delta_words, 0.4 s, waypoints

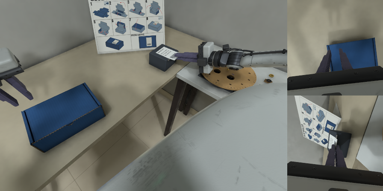R 173 419 611, -72 34 61, 26 94 -22, 4. L -383 345 276, -15 97 20, 79 0 61, 30. Base. Head -38 50. Camera 1300, 0 77 64, 100 0 0

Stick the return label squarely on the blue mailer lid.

R right 1 up 3 near 1 tipaway 0 close 4 L right 0 B500500500
